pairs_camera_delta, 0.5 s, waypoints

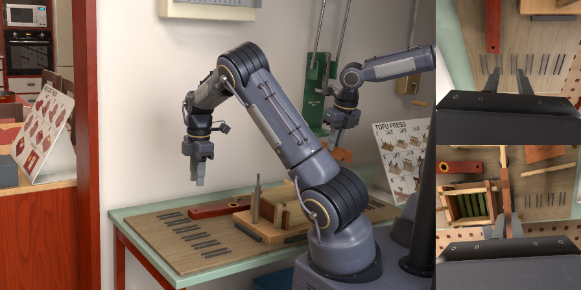R 352 2 1455, -15 90 42, 85 -10 52, 11. L -60 99 1377, -5 97 26, 45 25 -86, 33. Base. Camera 1402, 5 -97 -25

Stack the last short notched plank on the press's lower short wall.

R: position x=-149 y=+26 z=-86 rotation rx=-0.1 ry=-0.1 rz=+0.4 grip=-11 | L: position x=+0 y=+0 z=+0 | base forward=+0 left=+0 turn_left=+0.0
